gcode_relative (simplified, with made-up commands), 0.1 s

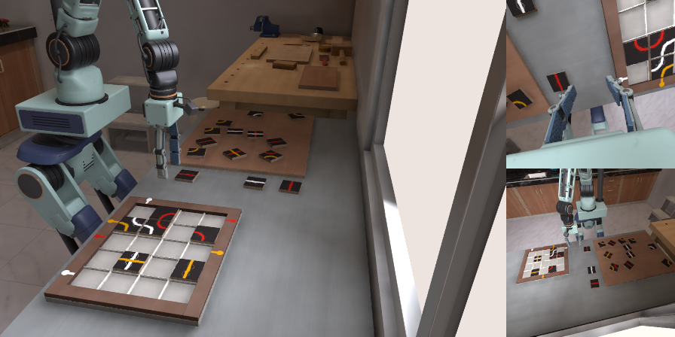R 365 -175 88, -1 0 -100, -3 -100 0, 70. Base. Camera 761 -1087 573, -17 88 -45, 98 19 2

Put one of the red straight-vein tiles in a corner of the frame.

G91 G1 X2.7 Y21.0 Z-6.8 A0.0 B0.1 C-0.2 S70.2
